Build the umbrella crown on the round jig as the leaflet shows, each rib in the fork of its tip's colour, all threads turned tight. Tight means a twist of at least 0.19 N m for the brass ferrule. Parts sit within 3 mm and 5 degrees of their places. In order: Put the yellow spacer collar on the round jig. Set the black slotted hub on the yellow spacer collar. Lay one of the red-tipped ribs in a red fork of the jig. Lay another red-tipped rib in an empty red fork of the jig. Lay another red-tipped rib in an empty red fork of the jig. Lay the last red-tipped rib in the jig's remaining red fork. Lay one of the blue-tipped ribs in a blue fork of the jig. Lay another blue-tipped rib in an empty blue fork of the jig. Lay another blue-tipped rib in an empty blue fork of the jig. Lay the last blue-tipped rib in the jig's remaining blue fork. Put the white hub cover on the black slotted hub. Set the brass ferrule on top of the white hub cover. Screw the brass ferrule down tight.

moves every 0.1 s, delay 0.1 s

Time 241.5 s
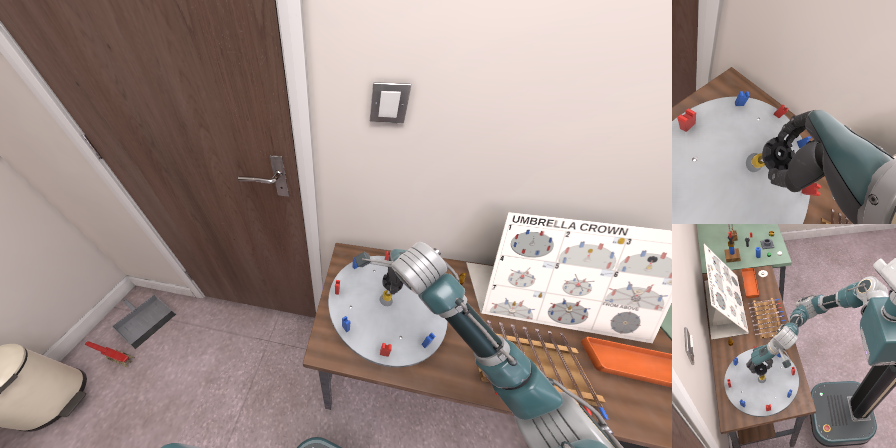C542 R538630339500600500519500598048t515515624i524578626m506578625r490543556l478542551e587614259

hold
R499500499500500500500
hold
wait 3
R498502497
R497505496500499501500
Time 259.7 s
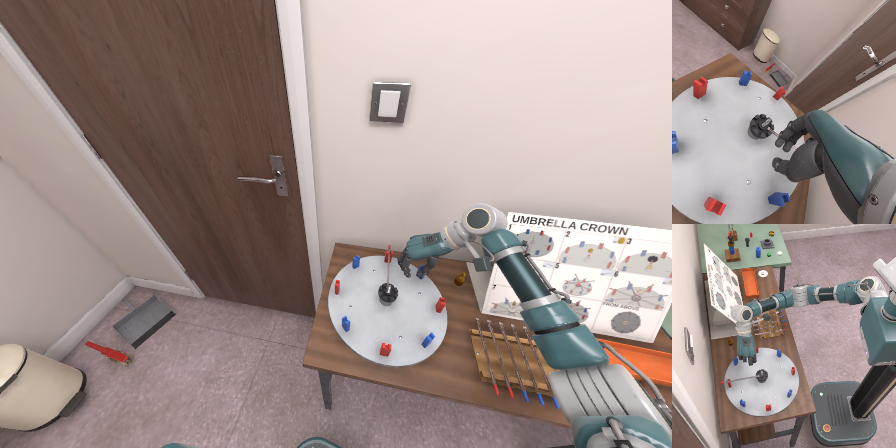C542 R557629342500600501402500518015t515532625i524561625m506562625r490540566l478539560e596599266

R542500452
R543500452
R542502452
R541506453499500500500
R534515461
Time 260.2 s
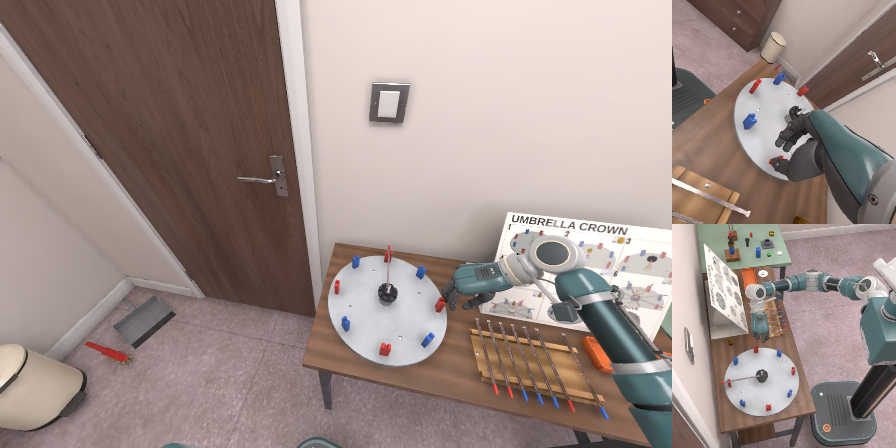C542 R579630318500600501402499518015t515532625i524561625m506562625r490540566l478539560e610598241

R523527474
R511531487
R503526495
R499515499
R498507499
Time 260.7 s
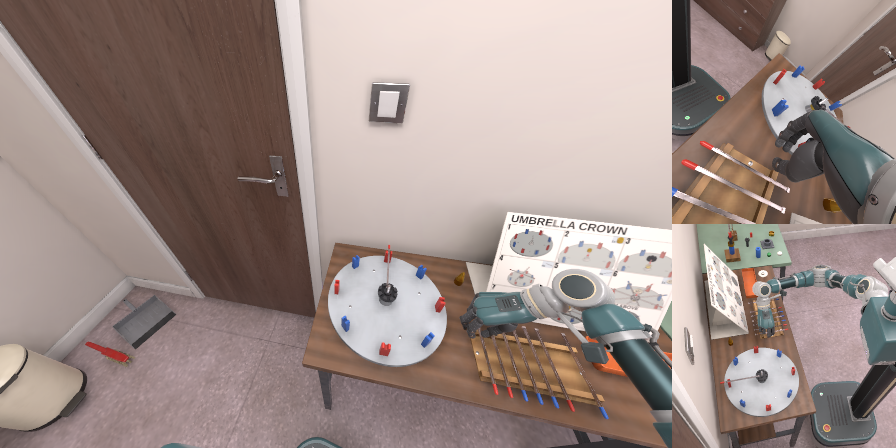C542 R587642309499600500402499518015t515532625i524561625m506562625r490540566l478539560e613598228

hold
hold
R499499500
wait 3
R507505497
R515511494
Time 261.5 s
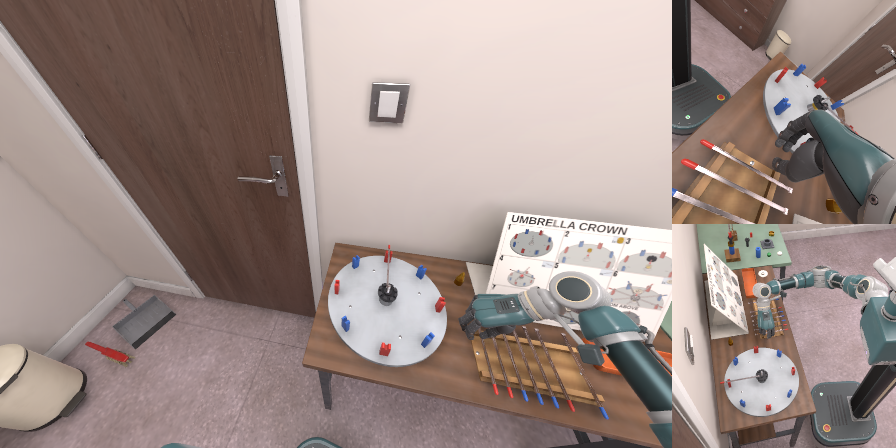C542 R588643309499600500402499518015t515532625i524561625m506562625r490540566l478539560e613599228

R518516493500501500500
R514518495
R508517497
R502513498
R499506499
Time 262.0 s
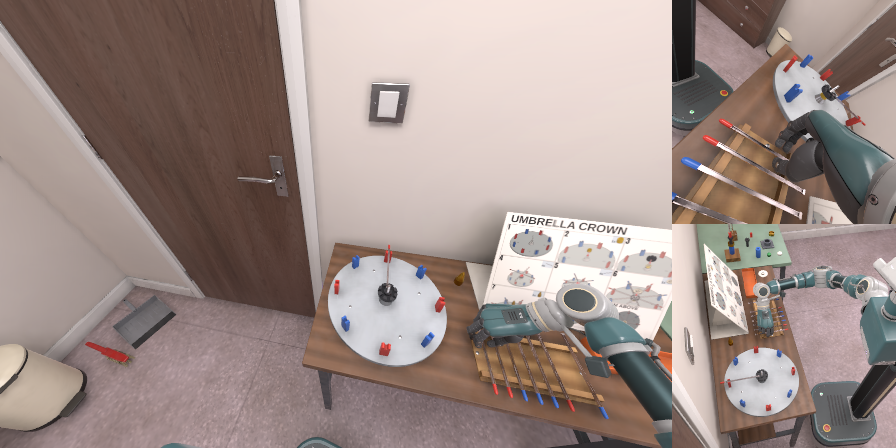C542 R595651307499600500402499519015t515532625i524561625m506562625r490540566l478539560e613600226

hold
R499500500
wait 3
Rt500504500i500498500m500497500
Rt500506500i500495500m500495500
R499499499t500506500m500495500
Rt500506500i500495500m500495500
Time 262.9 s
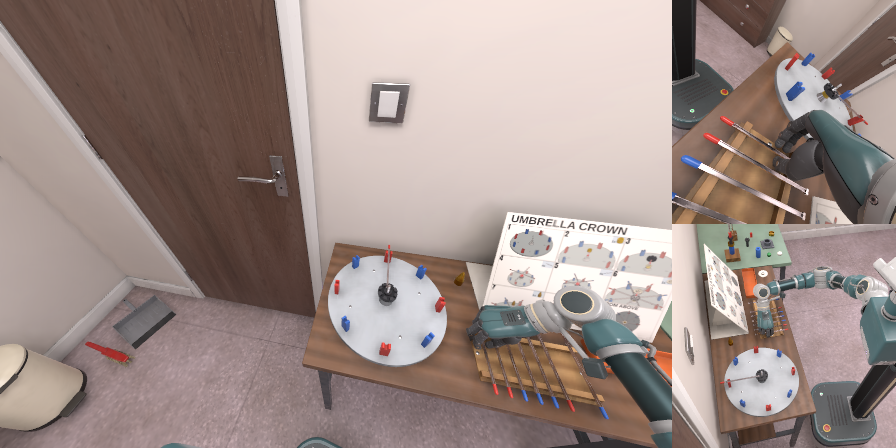C542 R595652307499600500402499519010t515535625i524559625m506559625r490540566l478539560e612600226

Rt500506500i500495500m500495500
Rt500503500i500495500m500494500
Rt500506498i499498499m500498499
Rt501513495i499496498m499496497r500500498l501500498
Rt502520492i498494497m499493495r500500497
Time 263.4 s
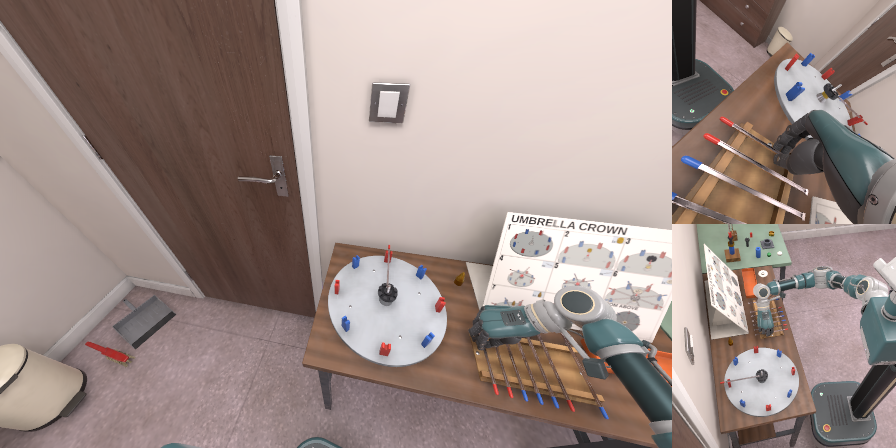C542 R595652307499600500402499519002t515538626i524554626m507554627r490540566l478539560e612600226

Rt502519492i498492496l501500497
R499498500t502518493i498491496m499490495r500500497
R499494500i498490496r500500497l501500497
R499487500r500500497
R499476499r500500497l500500498
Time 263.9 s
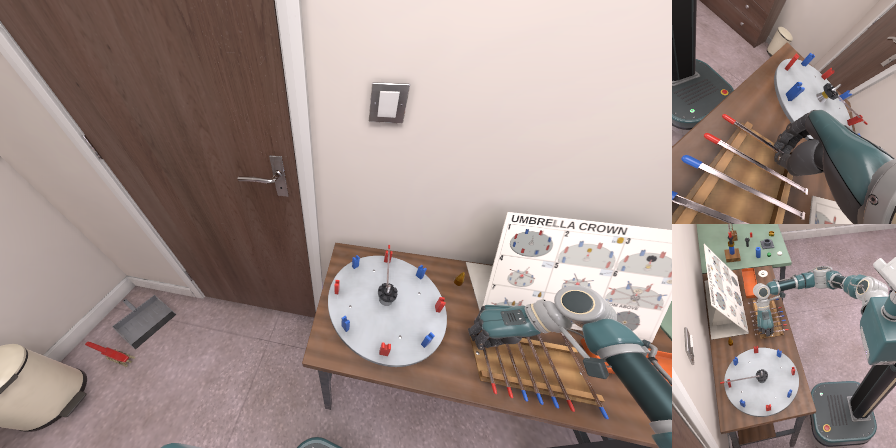C542 R595652307499600500402499519000t515541624i524555625m506555625r490540562l479539556e612600226

R497465499m500491496r500500497l500500498
R490455501e508485503
R478452504r500501498l500501498
R459464508
R443482511
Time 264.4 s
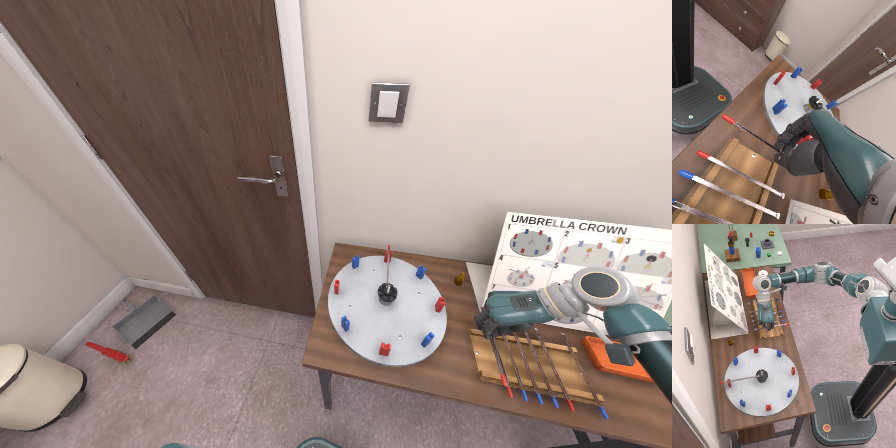C542 R591634308500600500402500519000t515540624i524555625m506555626r490540558l479539553e615594227

R435495512r499501499l500501499
R434498512500500500500
R434499512
R433500512t501518493m499491495r500501499l500501499
R433501513
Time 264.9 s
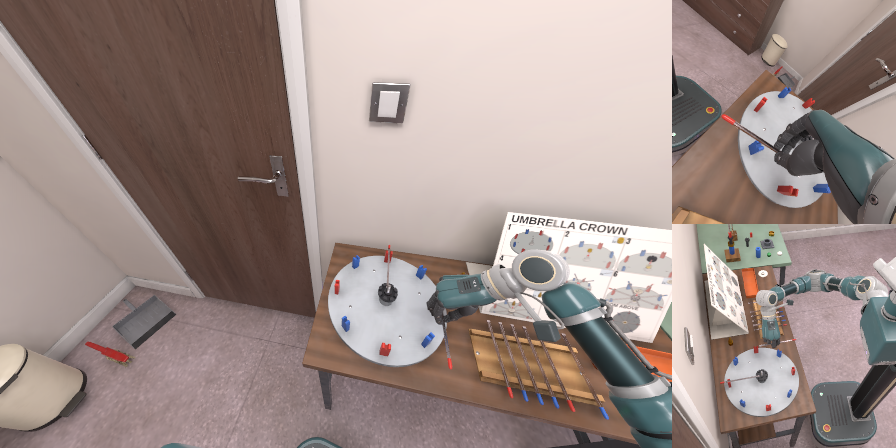C542 R561629313500600500402500519000t515540624i524555625m506555626r490541557l478541551e610601238

R435502512500499500500
R446509510
R459518507
R478521503
R491518500
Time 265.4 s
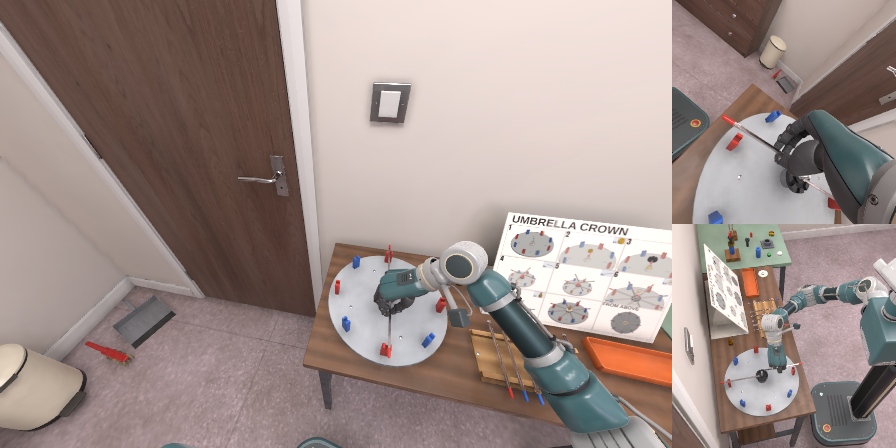C542 R533633318500600500402500518000t515540624i524555625m506555625r490542556l478542551e598608253

R499511499
hold
R499500500
hold
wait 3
R505501498
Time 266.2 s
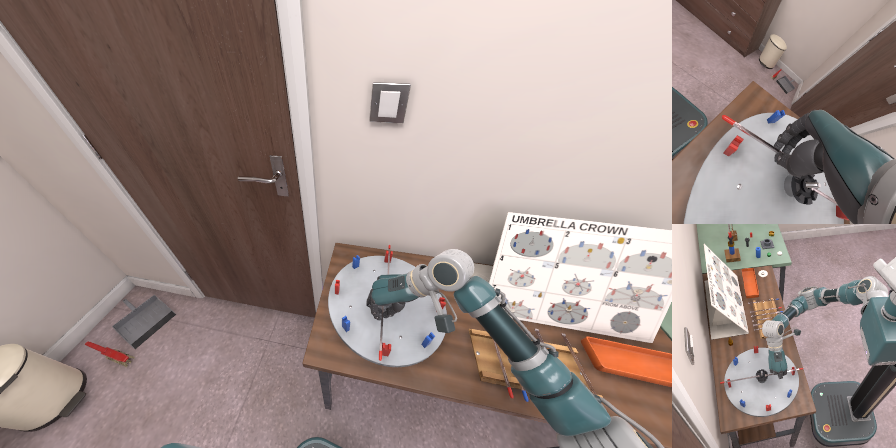C542 R530638319500600500402500518000t515540624i524555625m506555625r490542556l478542551e596611252

R511502497499501500500
R513502497
R510503498
R504504499
R499505499
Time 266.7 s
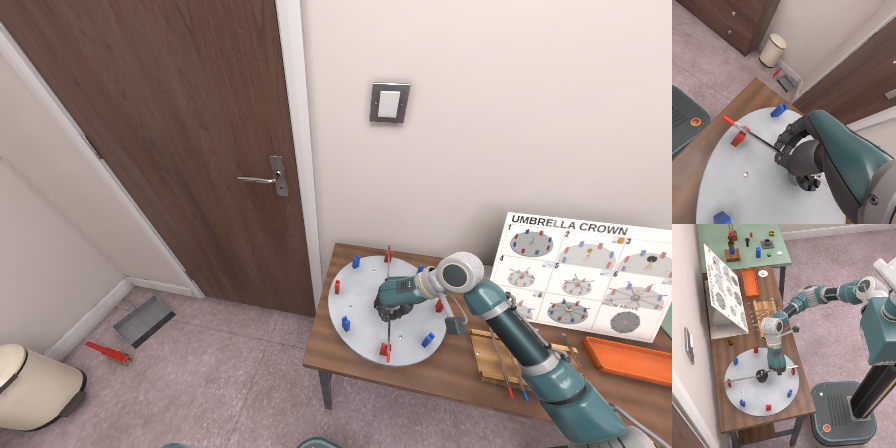C542 R535639318499600499402500519000t515540624i524555625m506555625r490542556l478542551e598610249

R496505500
R496504500
R497504500
R497504500
R498504500
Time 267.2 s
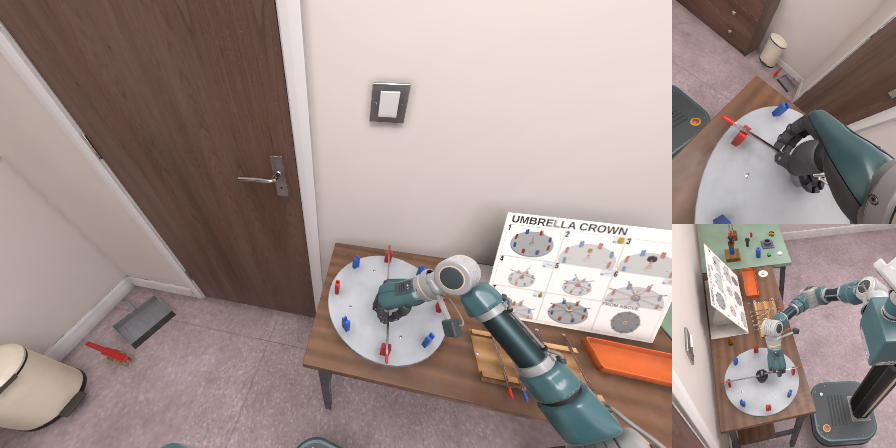C542 R534642318499600499402500519000t515540624i524555625m506555625r490542556l478542551e598611249

R499504499
R500503499
hold
hold
hold
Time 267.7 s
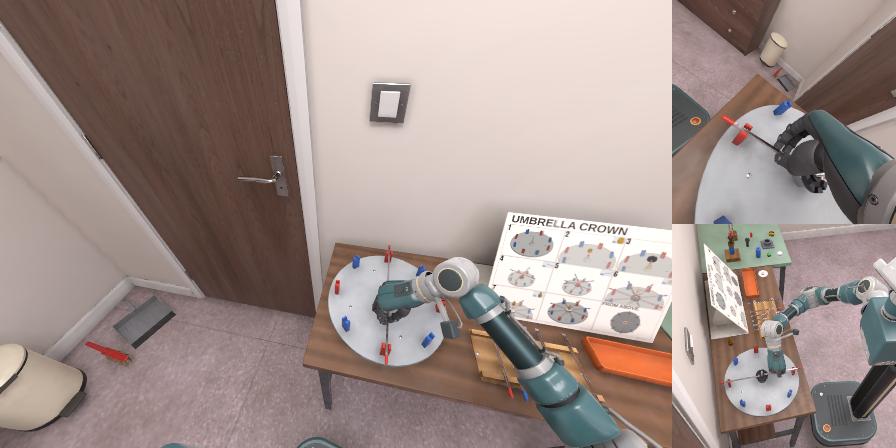C542 R534643318499600499402500519000t515540624i524555625m506555625r490542556l478542551e598611249

Rt501509497i499495498m500495498r500501500
Rt500501500i500499500m500499500r500500499
Rt500499500i500501500m500501500r500499500
Rt500499500i500502500m500502500r500499500
Rt500499500i500503500m500503500
Rt500498500i500503500m500503500r500501500
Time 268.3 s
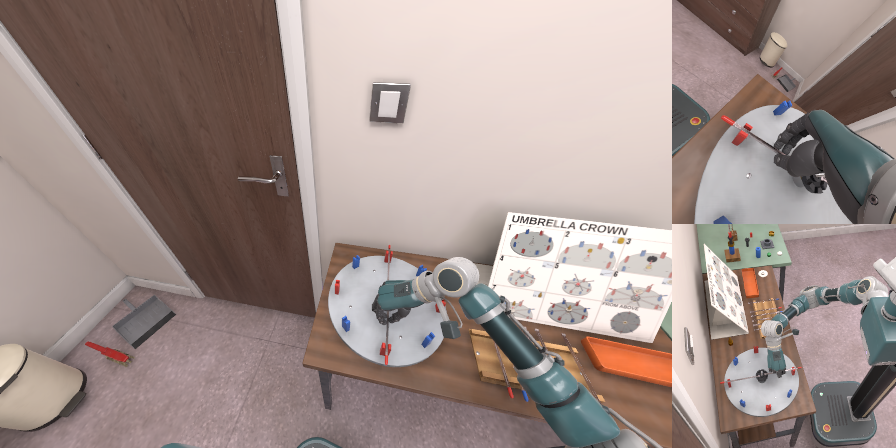C542 R534643318499600499402500519004t515538625i524557625m506557626r490541556l478542551e598611249

Rt500494500i500505500m500505500r500499502l500499503
Ri500503500m500503500r500499506
Rr500499505l501498506
Rl500499503
Rr500501504
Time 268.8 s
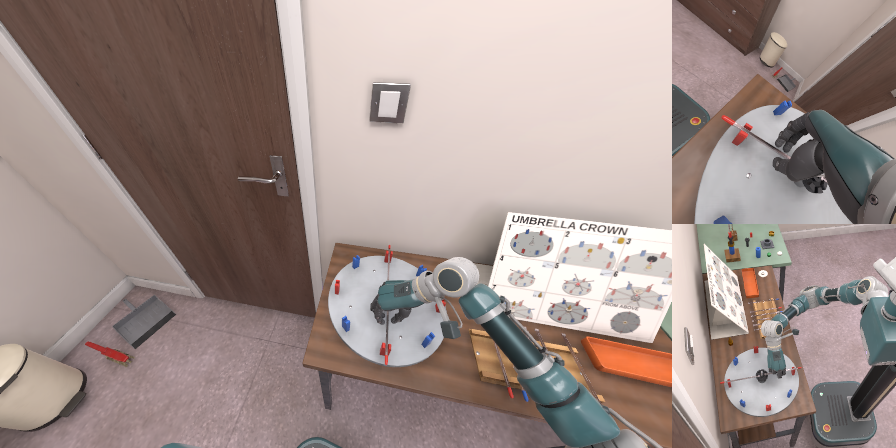C542 R534643318499600499402500519014t515532625i524561625m506561626r490540561l478540555e598611249

Rl500500502
hold
Rr500500502
R499496499l501500502
R499490499r500499501
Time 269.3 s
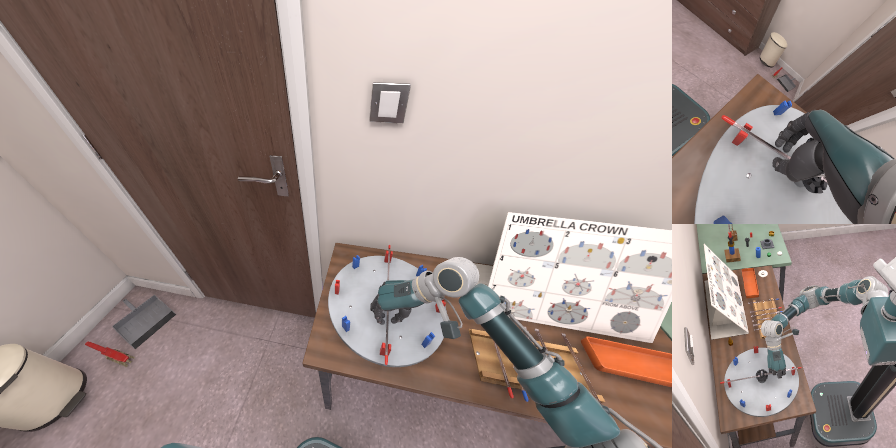C542 R534643318499600499402500519014t515532625i524561625m506561626r490541565l478540558e598611249

R501481499
R505471499l500499501
R519468496
R540475492
R557485489
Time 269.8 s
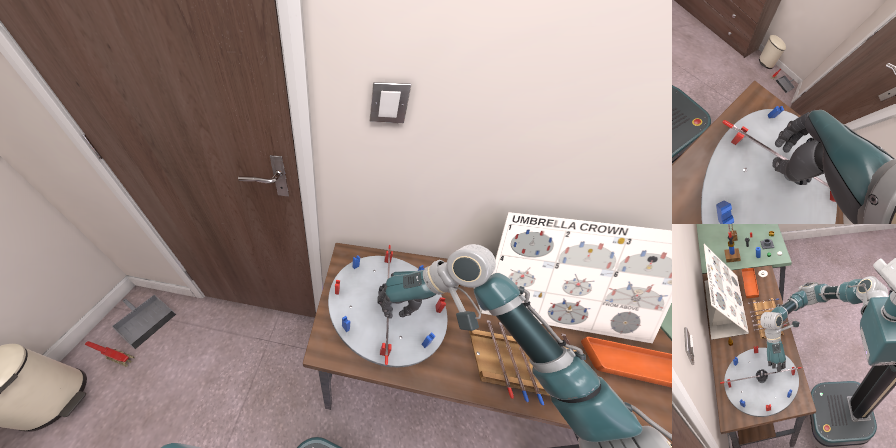C542 R540632317500600499402500519014t515532625i524561625m506561626r490540566l479539560e601607250

R565494487
R567498487500499500500
R567500487
R567501487
R566503487
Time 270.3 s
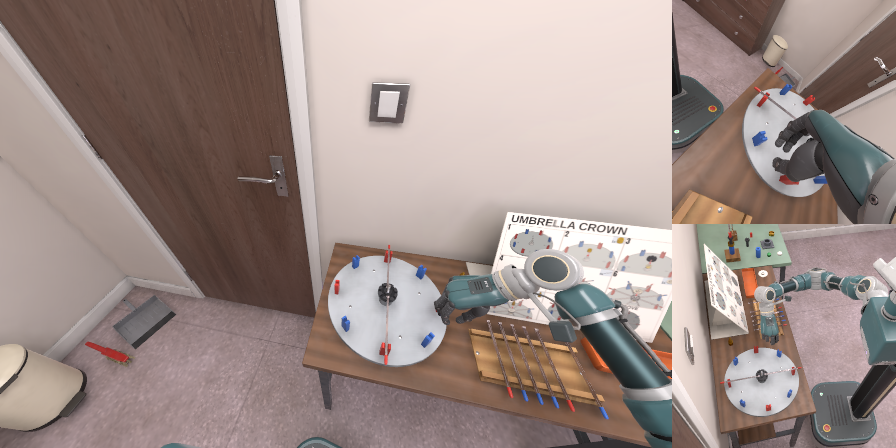C542 R573629311499600500402499518014t515532625i524561625m506561626r490540566l479539560e612599235

R557512489
R540526492
R521533495
R507528498501500499500
R500517499
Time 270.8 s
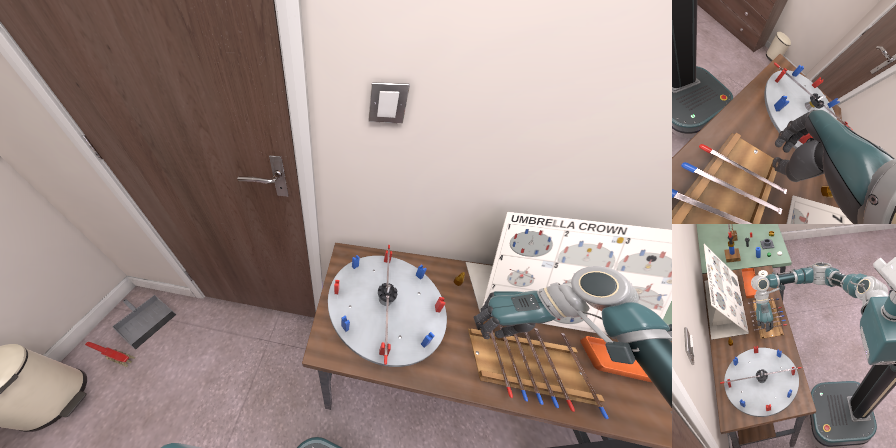C542 R595640308499600499402499518014t515532625i524561625m506561626r490540566l479539560e615596227

R499507499
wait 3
R498499500
hold
hold
R507505497
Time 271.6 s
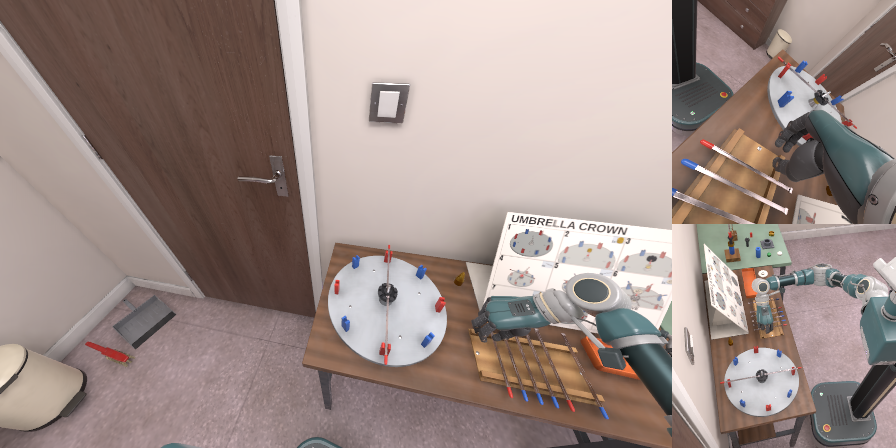C542 R595643308500600500402500518014t515532625i524561625m506561626r490540566l479539560e614597227

R515511494
R518517493
R514518495500501500500
R507516497
R501512498
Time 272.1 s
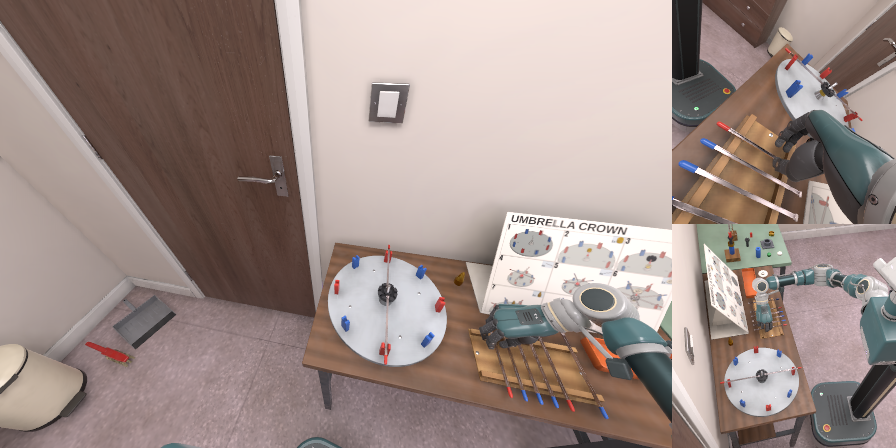C542 R602650306500600500402500519014t515532625i524561625m506561626r490540566l479539560e614598225

R499506499
hold
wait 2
Rt500507500i500495500m500494500
hold
Rt500507500i500494500m500494500
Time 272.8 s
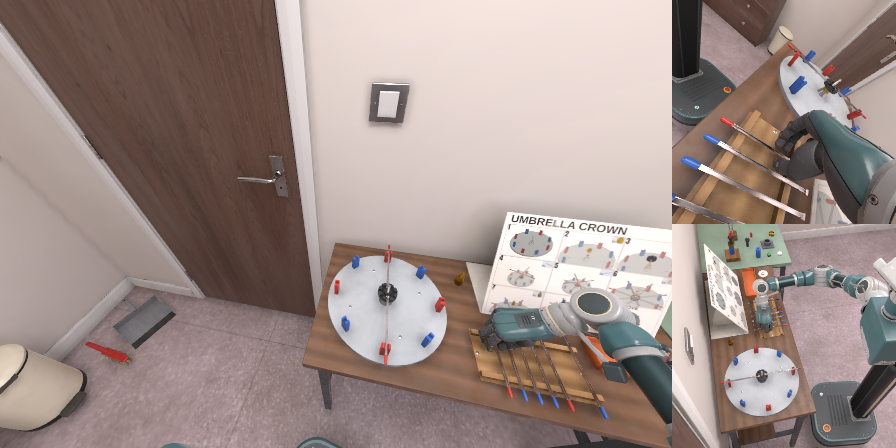C542 R602652305500600500402500519012t515533625i524561626m506560626r490540566l479539560e613599225

Rt500507500i500494500m500494500
R499496499t500503499i500494499m500497499
R499491499t501507498i499498499m500497498
R499480500t502515494i498496497m500495496r500500498l501501498
R498467500t503521492i498494497m500492496r500500497l501500497e508486501
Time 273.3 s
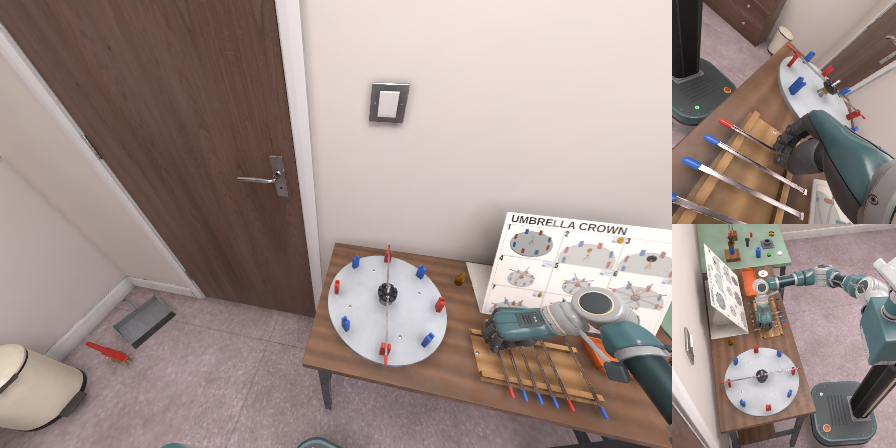C542 R602651305500600500402500519002t514538626i524554626m506555626r490540566l479539560e614598225

R492456503500503500500t502520492i498492497m499492496
R481450508500510500500t502518493i498491497m499491496r500500497l501500497
R466459515500518500500r500500497
R452477522500525500500l500500497
R443494527500529500500m499491495r500500497l500500498
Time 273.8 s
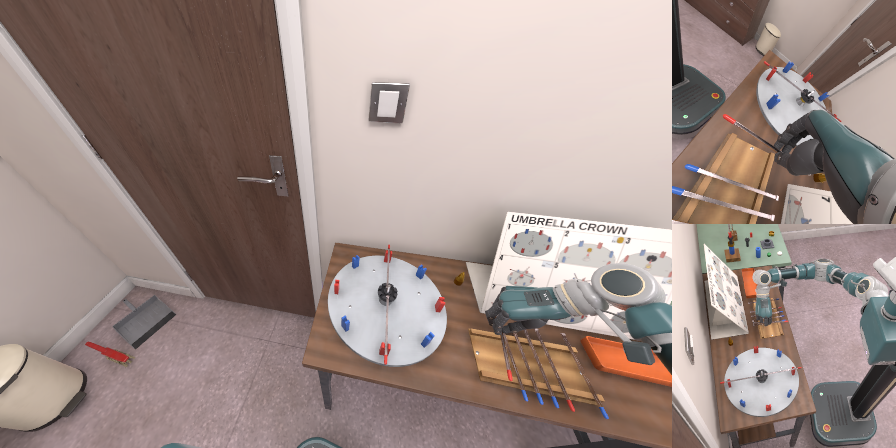C542 R595631309500600500405500532000t515541625i524556626m506555626r490540562l480539556e617592225

R440500529500531500500
R440500529500532501500r500501497l500501498
R440500529501532501500
R440500528501532500500
R440500528501532500500r499501499l500501499
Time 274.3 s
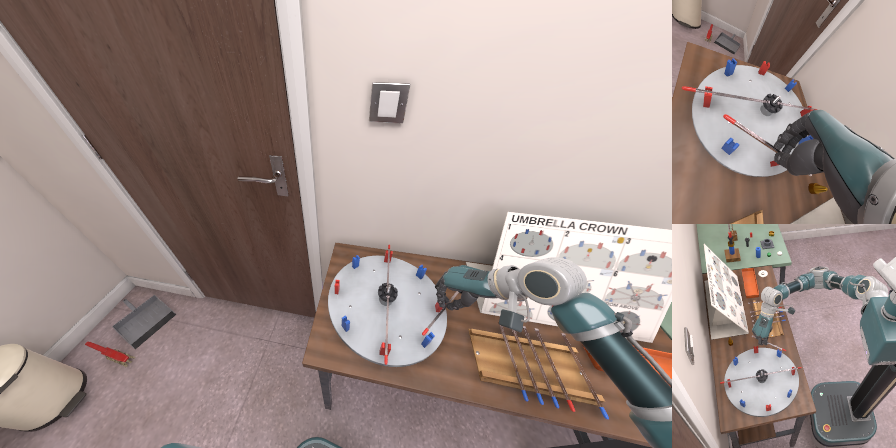C542 R567629323500600499434500575000t515541625i524556626m506555625r491541558l479540553e612600233

R440500528501532500500
R440500528500532500500
R440499528500532500500t501517493m500492496r500501499l500501499
R441500528500532500500
R445505525501529500500
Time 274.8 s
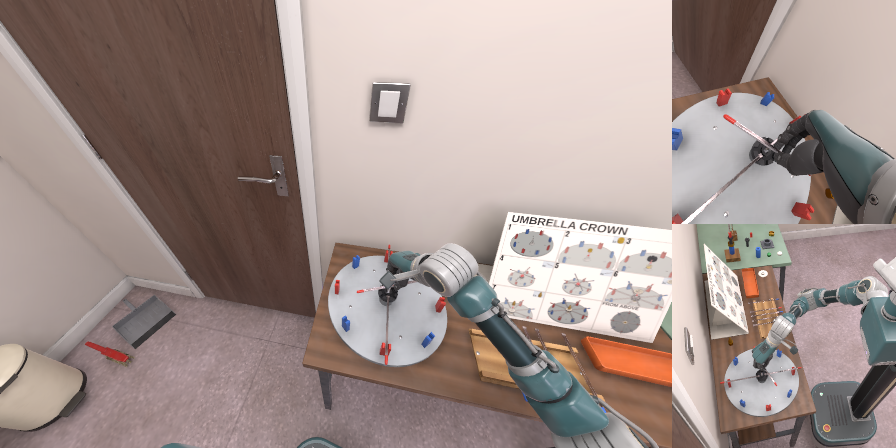C542 R537629337500600499482501598000t515541625i524556626m506555625r490542557l478541551e592612256

R454513521501524499500
R469520514500517499500
R485521507
R496517501500503500500
hold
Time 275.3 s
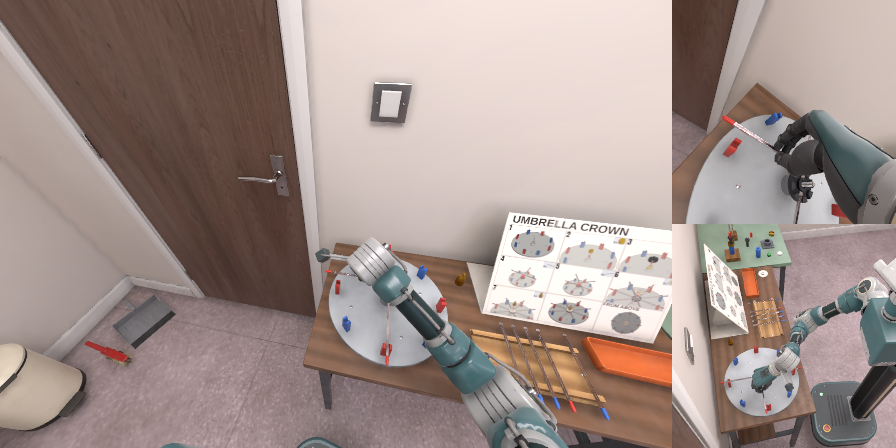C542 R518636346500600500518500598000t515540624i524555626m507555625r490542556l478542551e570618269

hold
hold
hold
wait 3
R498501494500499500500
R497502488
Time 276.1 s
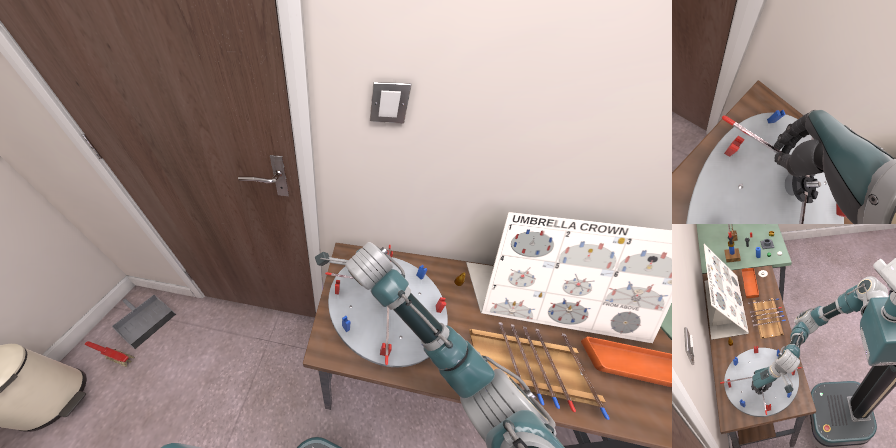C542 R518638346500600500518500598000t515540624i524555626m507555625r490542556l478542551e570619268

R497503487501499501500
R497504490
R498505496
R499505500
R500505502
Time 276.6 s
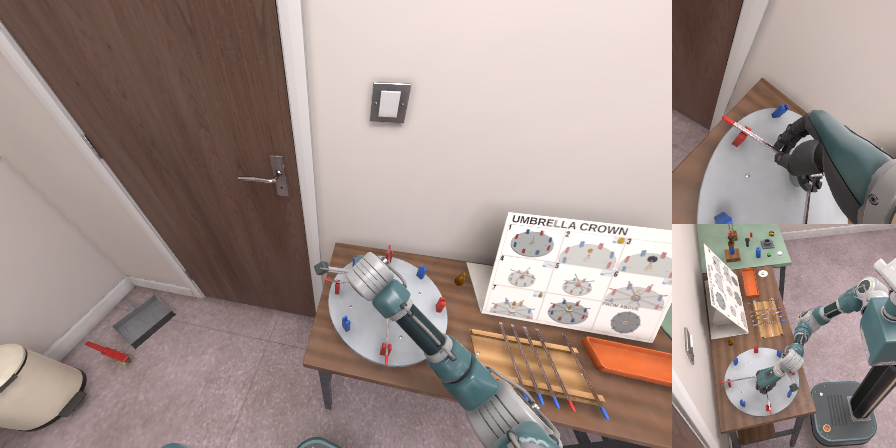C542 R517640342499600501517499599000t515540624i524555626m507555625r490542556l478542551e571621265

R500505501
R500504501
R499504501
R499504501
R498504499
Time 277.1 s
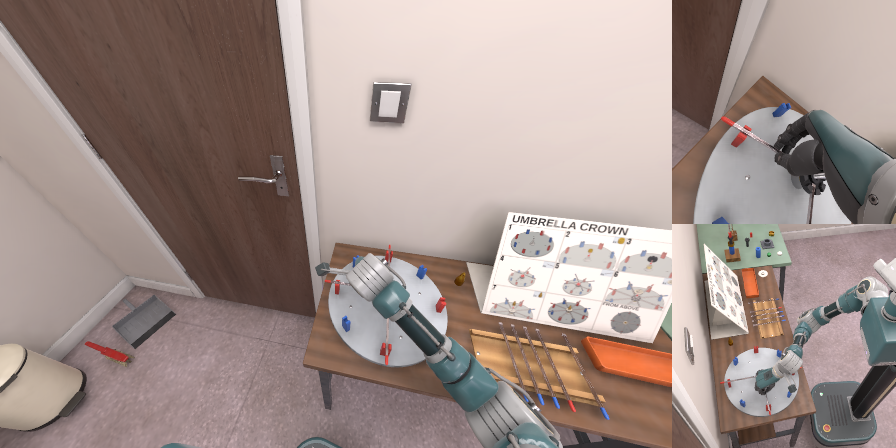C542 R518642343499600501517500599000t515540624i523555625m507555625r490542556l478542551e571621264

hold
R499502499
hold
hold
hold
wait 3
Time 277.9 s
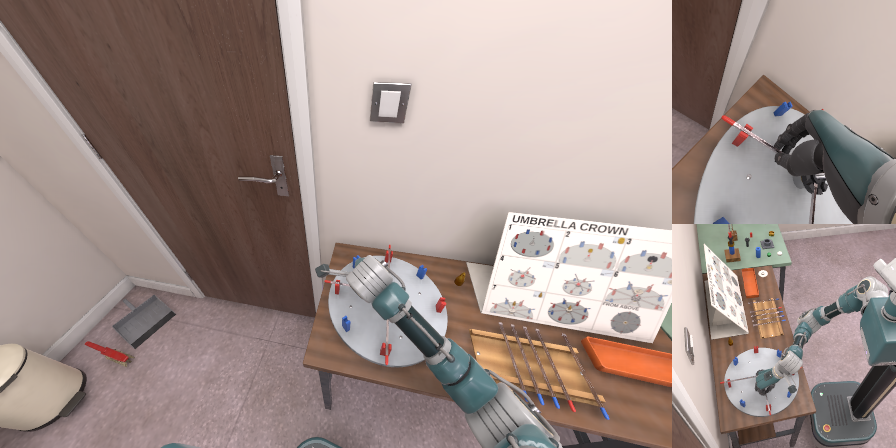C542 R518643342499600501517500599000t514540624i523555625m507555625r490542556l478542551e571621264

R499501499
hold
hold
Rt502513495i499494497m499494497r500501500
Rt501505499i500498499m500498499
Rt500499500i500501500m500501500r500499500
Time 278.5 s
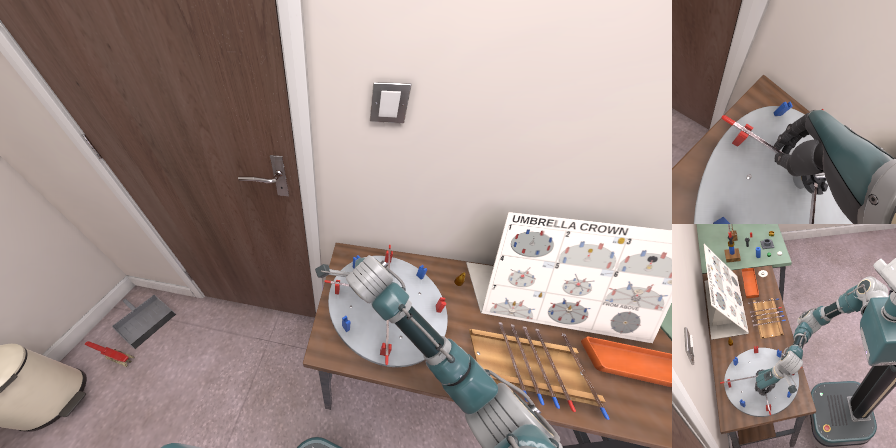C542 R518643342499600501517499599000t515540624i524555625m507555625r490542556l478542551e571621263

Rt500499500i500501500m500501500r500499500
R499500500t500498500i500502500m500502500
Rt500498500i500502500m500502500
Rt500494500i500505500m500505500r500500501l500499501
Rr500498503
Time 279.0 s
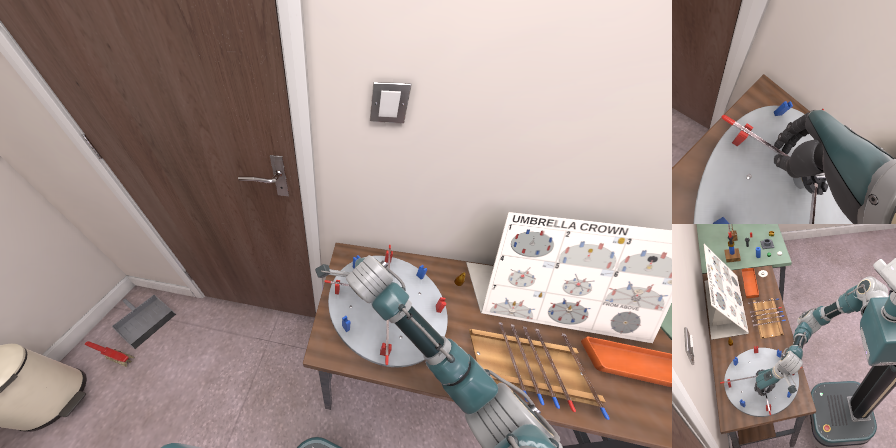C542 R518643342499600501517500599006t514537625i524558625m507558625r490542556l478542551e571621263

Rr500499506l501498505
Rl501499504
Rr500500503
Rr500500502l501499503
R499498499r500500502
R499493499l500499503
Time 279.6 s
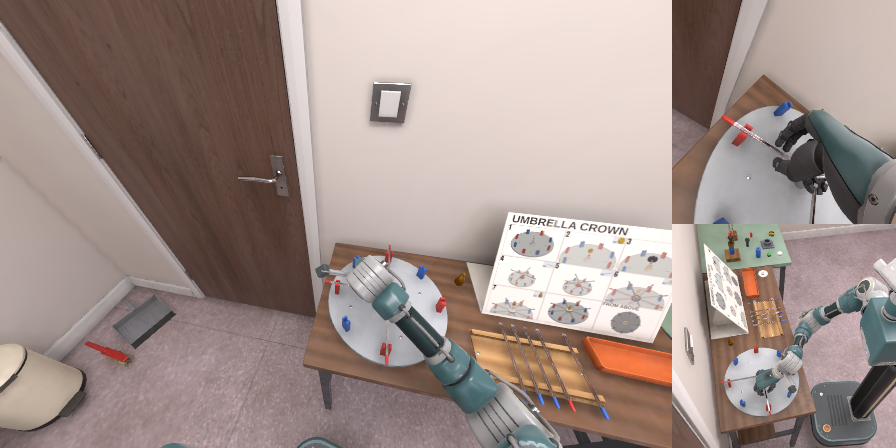C542 R518643342499600501517500599015t515532625i524562625m507562625r490540562l479540556e571621263

R500486499r500500502
R504474498500502500500r500500502
R511466495500505500500
R529471488500512500500l500501501
R548482481499518500500
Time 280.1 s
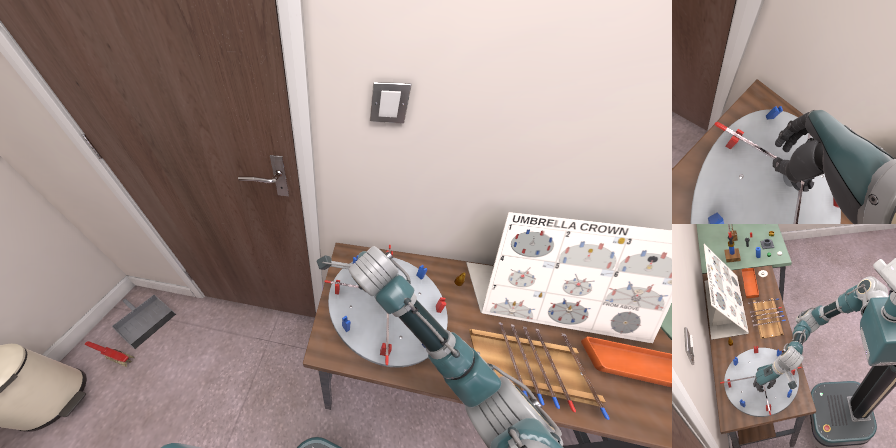C542 R520634342499600501520499598015t515532625i524562625m507562625r490540566l479539559e572619266

R560493477499522500500e527500477
R563497476500523499500e529500473
R563500476500524499500e527500471
R562500476499524499500e524500471
R562500476499525500500e523498471
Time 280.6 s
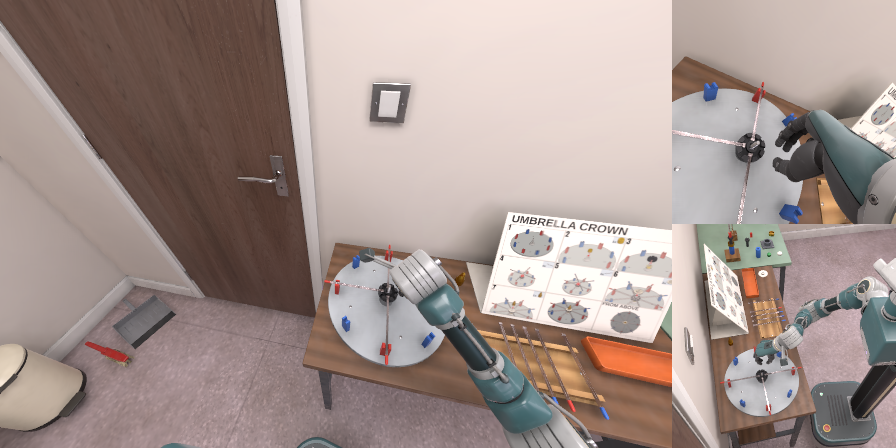C542 R548629332499600501553500585015t515532625i524562625m507562625r490540566l479539560e584619255

R563501476499524500500
R563500476500524499500
R562500476500524499500
R562500476500524499500
R562500476499524499500e518491476
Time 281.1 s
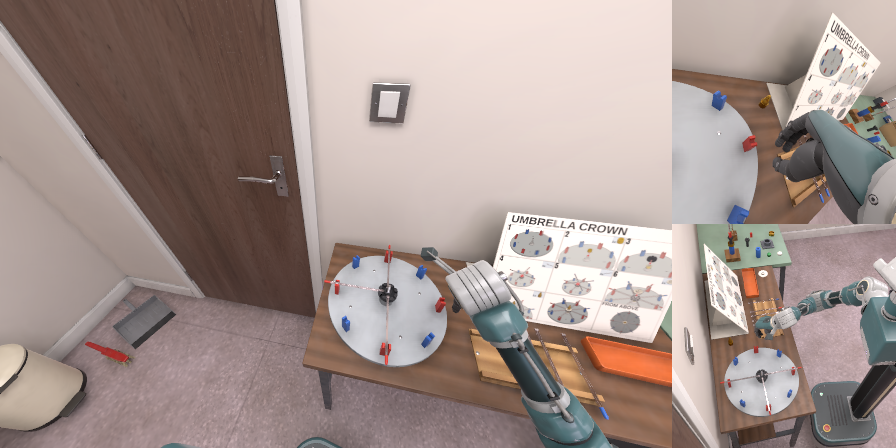C542 R580630320499600501583500555015t515532625i524562625m507562625r490540566l479539560e594618240

R562499477499524499500e517490479
R562499477500524500500e515490481
R562499476500524500500e513491482
R562500476499524499500
R561501476499524499500
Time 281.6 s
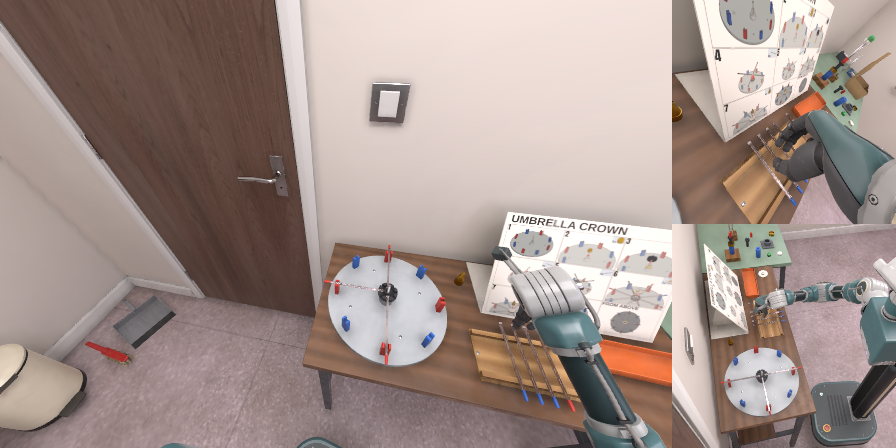C542 R612629309499600501599501516015t515532625i524562625m507562625r490540566l479539560e602614229

R558506478500522499500
R545518482500517499500
R529531488500511499500
R512532495500506499500
R503524498e497504496
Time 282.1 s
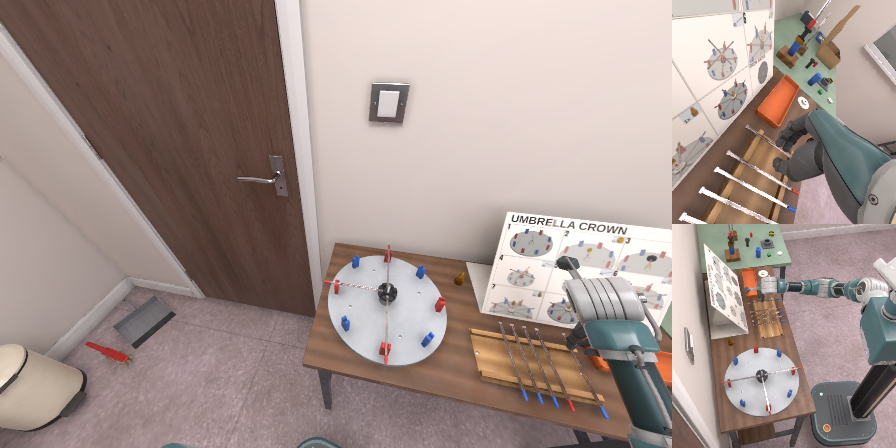C542 R638636300500600500599500483015t515532625i524562625m507562625r490540566l479539560e603612225

R498511500
hold
hold
hold
hold
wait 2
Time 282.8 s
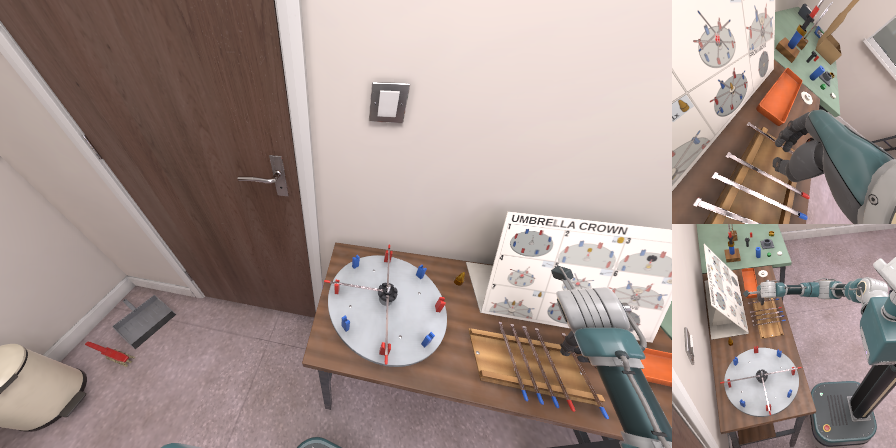C542 R639643299500600500598500481015t515532625i524562625m507562625r490540566l479539560e603613223

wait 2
R491504502500499500500
R483510503
R480516504
R485517503500499500500
R491516501
R496512499
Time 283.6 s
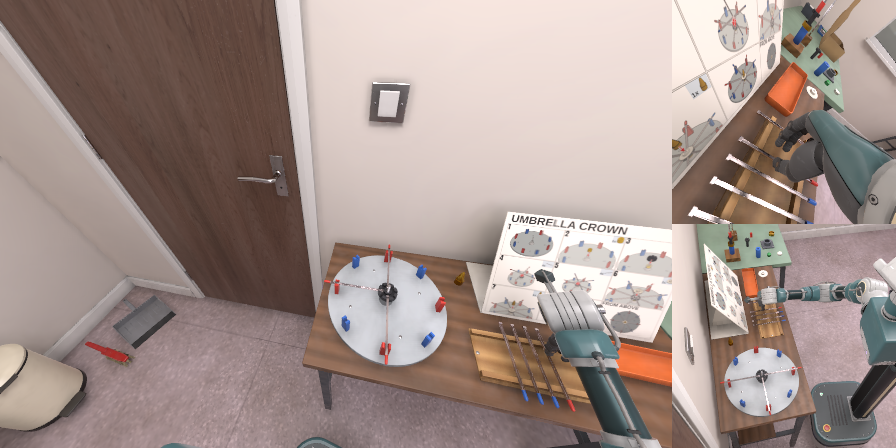C542 R633648301500600500598500482015t515532625i524562625m507562625r490540566l479539560e600617224

R498506499
hold
hold
R499499500t500504500i500497500m500497500
Rt500506500i500495500m500495500
Rt500506500i500495500m500495500
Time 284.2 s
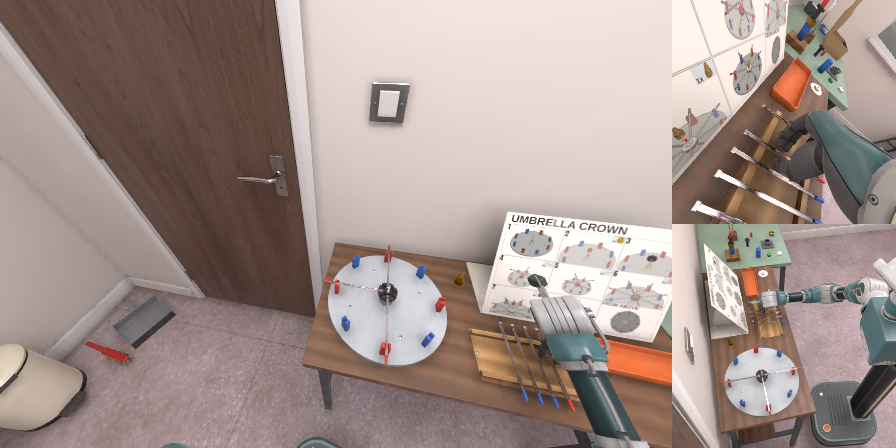C542 R632652301500600500598500483014t515533625i524561625m507561625r490540566l479539560e598618223

Rt500506500i500495500m500495500
Rt500506500i500495500m500495500
Rt500501500i500494500m500494500
Rt501508497i499497498m499497498l500500499
Rt502515494i498495497m499495496r500500497l500500497
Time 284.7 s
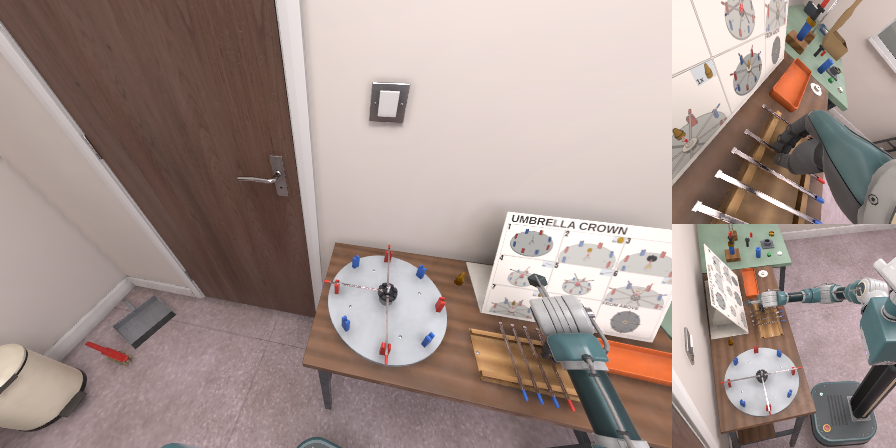C542 R632651301500600500598500483002t514538626i525555626m507555626r490540566l479539560e598618223

R499499499t503522491i498494496m499494495l501500497
R499494499t502519493r500500497
R499487499i498491497m499492496r500500497l501501498
R499476500l501500498
R498466501m500491496r500500497l500500498
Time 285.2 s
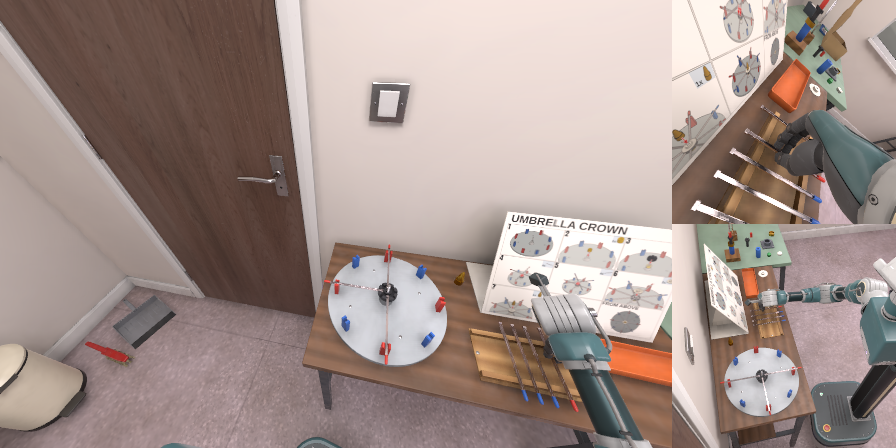C542 R632649301500600500598500483000t515541624i524556625m506556625r490540562l479540556e599617223

R492456503500496500500r500500497l500500498e511487508
R482452507500490500500e513485509
R467464514500480500500r499501497l500501498e508490507
R455482521500473500500e501498506
R447495524500468500500e497502505
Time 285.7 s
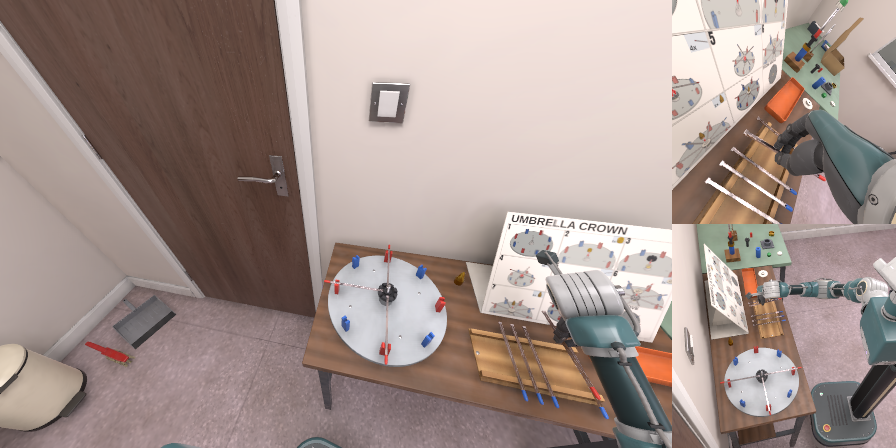C542 R626630304500600500600500496000t515541624i524555625m507556625r490541558l479540553e603612227

R446498525500468500500r500501499l500501498e496503506
R446499525500468500500e496503507
R446499525500468500500
R446500524500467500500r500501499
R447499524500467500500
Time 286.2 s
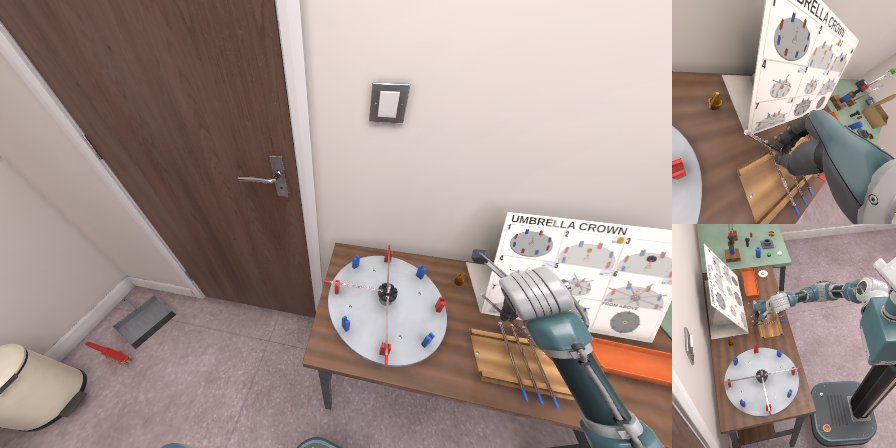C542 R599629316501600500587500550000t515541624i524555625m507556625r490542557l478542551e601614231

R446499525501468501500
R446500525501468501500
R446500525500468501500
R448501523500469500500
R456509520500474500500
